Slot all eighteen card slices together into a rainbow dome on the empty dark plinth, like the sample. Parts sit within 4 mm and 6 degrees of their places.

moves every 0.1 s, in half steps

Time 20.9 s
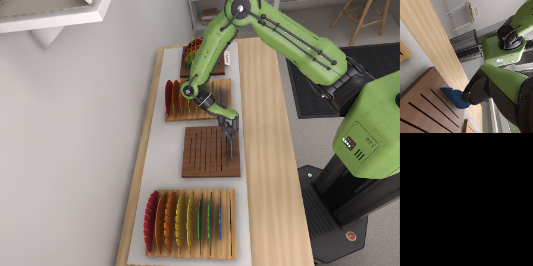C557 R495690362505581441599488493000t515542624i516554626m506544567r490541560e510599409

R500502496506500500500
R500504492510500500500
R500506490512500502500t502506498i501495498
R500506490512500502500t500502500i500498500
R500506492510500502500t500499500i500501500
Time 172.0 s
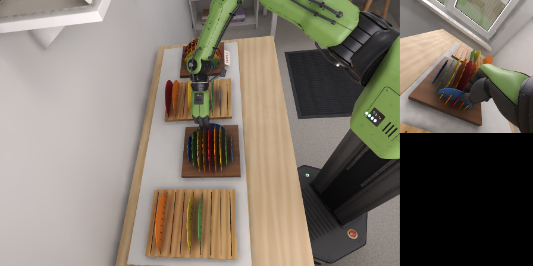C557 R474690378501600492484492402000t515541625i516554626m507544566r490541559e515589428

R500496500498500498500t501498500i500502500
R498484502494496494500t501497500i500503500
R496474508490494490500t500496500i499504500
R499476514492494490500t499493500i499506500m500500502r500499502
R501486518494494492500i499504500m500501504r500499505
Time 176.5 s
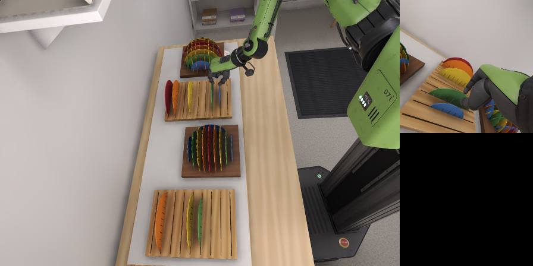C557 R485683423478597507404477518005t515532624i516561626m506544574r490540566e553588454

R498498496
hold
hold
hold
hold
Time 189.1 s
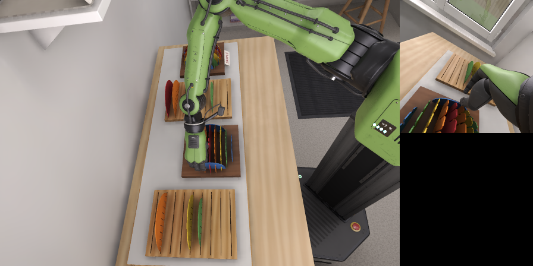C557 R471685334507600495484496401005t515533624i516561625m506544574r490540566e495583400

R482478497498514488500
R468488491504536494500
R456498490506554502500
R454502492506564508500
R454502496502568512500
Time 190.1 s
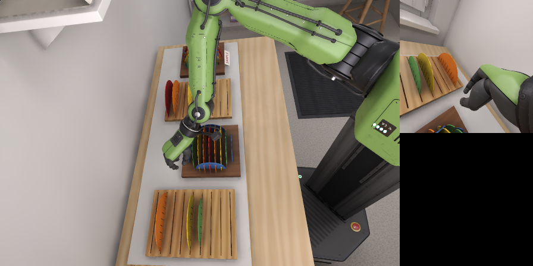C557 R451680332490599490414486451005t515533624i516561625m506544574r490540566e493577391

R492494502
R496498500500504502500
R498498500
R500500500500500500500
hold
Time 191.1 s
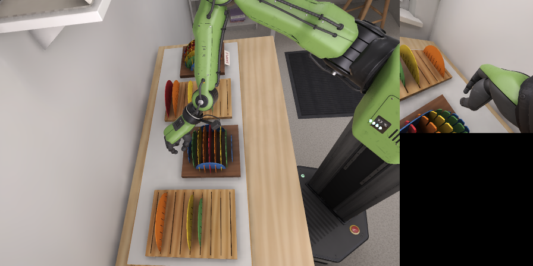C557 R451680350487599491408484463005t515533624i516561625m506544574r490540566e498577400

B500500435
R500500502 B500500429
B500500425
B500500424
B500500425
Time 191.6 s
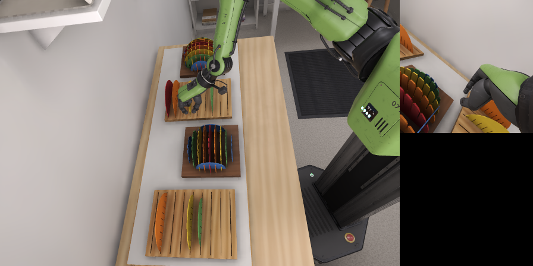C557 R459680387485599494402484486005t515533624i516561625m506544574r490540566e519578427

B500500428
B500500434
B500500443
B500500453
B500500465
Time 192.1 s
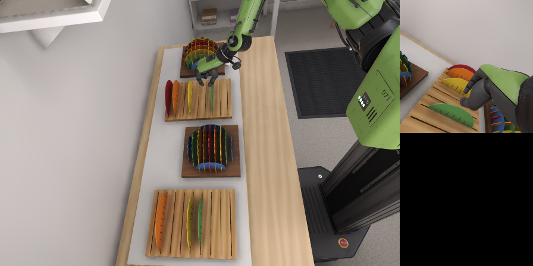C557 R476680421484599498402484510005t515533624i516561625m506544574r490540566e542578445

R500500496 B500500477
R498500496
R498500496
hold
hold
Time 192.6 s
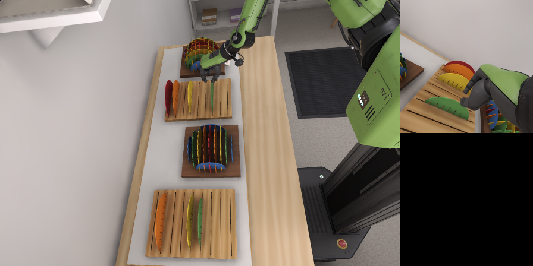C557 R478680424484599498402484513005t515533624i516561625m506544574r490540566e546577447

hold
hold
R504516502500500494500
R506532504502502490500
R504536504502502488500
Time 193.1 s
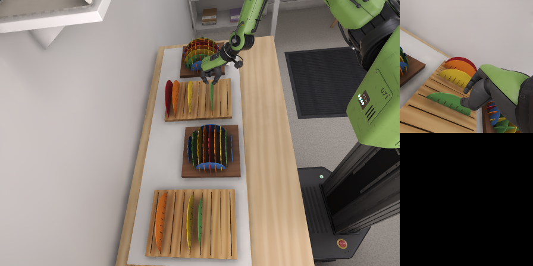C557 R479684425489599499402489514005t515533624i516561625m506544574r490540566e543578445

R502534500502502490500
R500528500502504492500
R500522498502502494500
R500512498
hold
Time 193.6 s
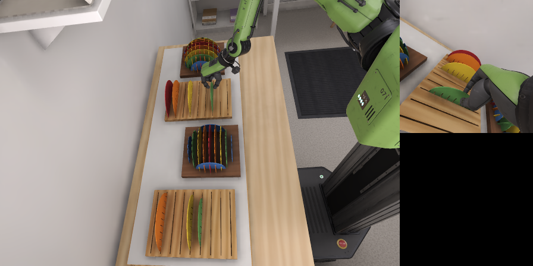C557 R479690425495600500401495515005t515533624i516561625m506544574r490540566e536579440

hold
Rt500503500i500496500
Rt500504500
Ri501495500
Rt500504500i501495500
Ri501495500
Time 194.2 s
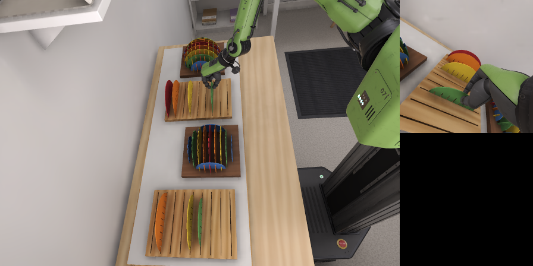C557 R479690425494600500401495515000t515536624i516556626m506544574r490540566e536579440

Rt500503501i500495500
Rt500504500
Rt500502499i500497499
Rt500505498i501494498m500500498r500500497
Rm500500497
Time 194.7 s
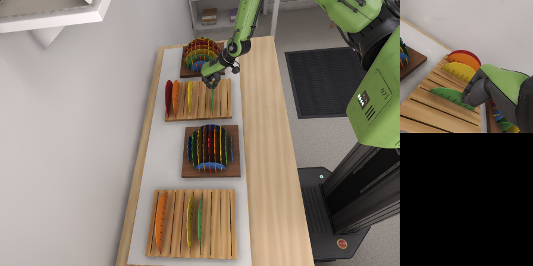C557 R479690425494600500401494515000t515538624i517552626m506544573r490540566e536579440

Rt501507498i501494498m500500497r500500497
Rm500500497r500500497
R500492500m500500497r500500497e500492500
R500478500m500500497e500478500
R500462500m500500497r500501498e500464500
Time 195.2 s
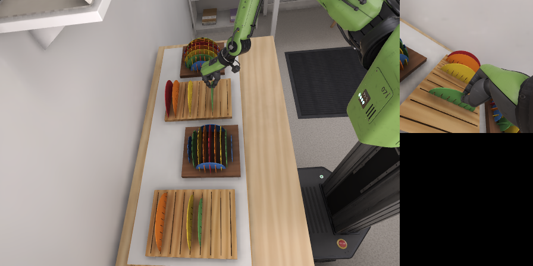C557 R479688425494600500401494515000t515539624i517552626m506544568r490540561e536577440

R502450500e506456504
R502440498e512452510
R500444500e508454506
R500450500e502454502
R500454500502502498500e498456500
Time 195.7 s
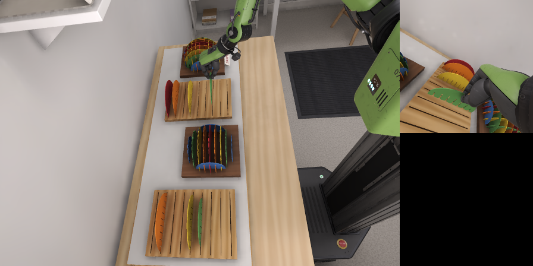C557 R479674425493600499401493515000t515539624i517552626m506544566r490541559e537564441

R500454500e500456500
R500452500e500456500
R502456500e498456498
R502464500e490458492
R500478498e490472492
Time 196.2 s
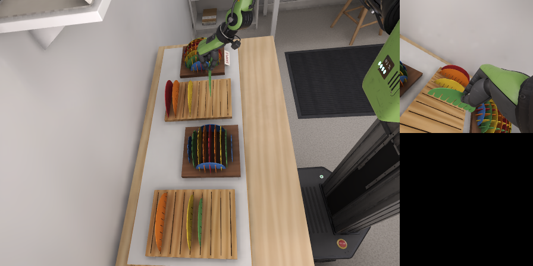C557 R479663425493600500401494515000t515539624i517552626m506544566r490541559e536552440

Re494490496
hold
hold
hold
hold
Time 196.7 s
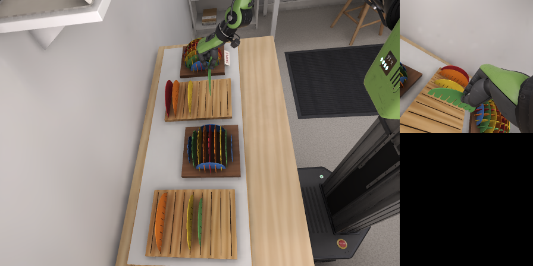C557 R479662425494600500401494515000t515539624i517552626m506544566r490541559e536551440

B500500503
B500500514
B500500531
R498500498 B500500548
R496500496 B500500560
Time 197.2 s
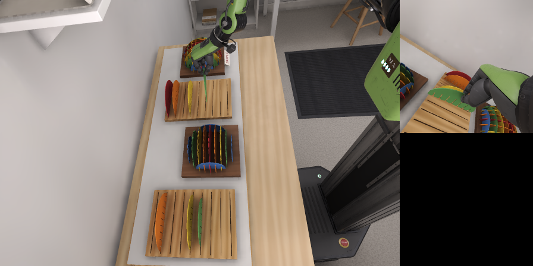C557 R473662415494600500400494507000t515539624i517552626m506544566r490541559e527551434

R496500494 B500500567
B500500568
B500500564
B500500555
B500500542
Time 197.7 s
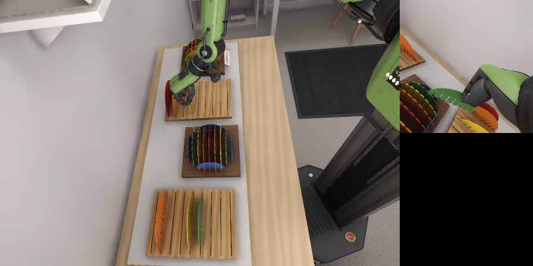C557 R457662380494600499402494484000t515539624i517552626m506544566r490541559e506550412

R502498502 B500500525
R502498504
R502498506
hold
hold
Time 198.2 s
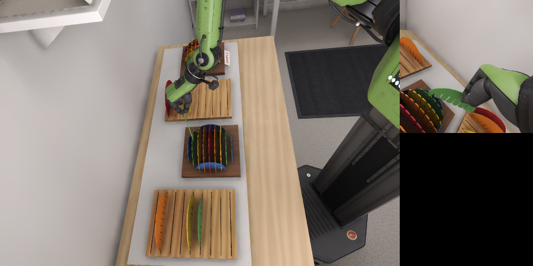C557 R456662374494600498402494479000t515539624i517552626m506544566r490541559e503551408

hold
hold
hold
hold
R504496500500492498500
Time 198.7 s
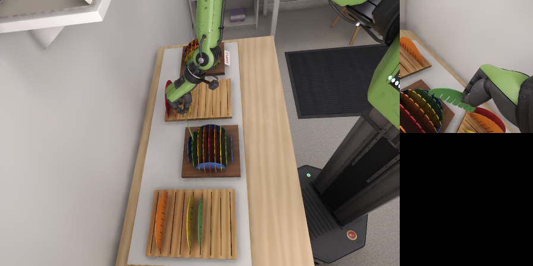C557 R456662374494600498402494479000t515539624i517552626m506544566r490541559e503551408

R506492496502484496500
R510490496504472494500
R518490493504460490500
R522492493504452488500
R524494495504450490500
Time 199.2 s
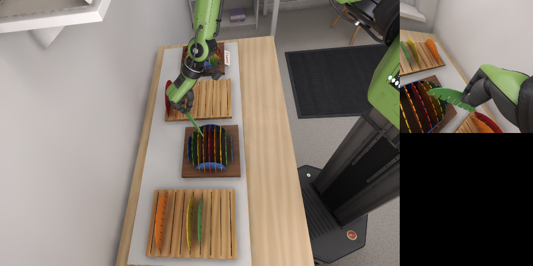C557 R460659373502600501412502452000t515539624i517552626m506544566r490541559e507550414

R524494497502450490500
R526494497500450492500
R526490499498450494500
R526488499496448498500
R528486499492448500500
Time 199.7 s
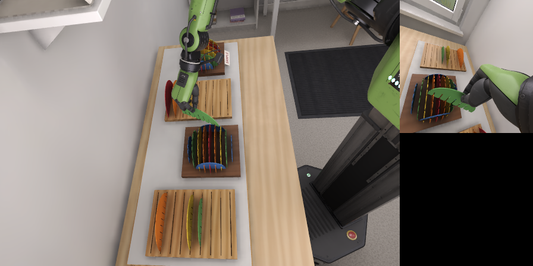C557 R467657372507600502444506417000t515539624i517552626m506544566r490541559e511551419

R528484501490450502500
R526484501490454504500
R522484501490460504500
R518490501492470504500
R512494502494480502500
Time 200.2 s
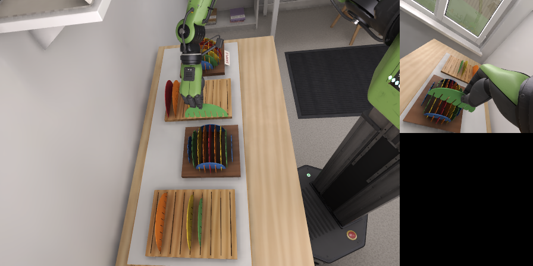C557 R472654372504600496478497402000t515539624i517552626m506544566r490541559e514553424

R506496500496490500500
hold
R500500500500500500500
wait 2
R500498498
R500496496500500502500
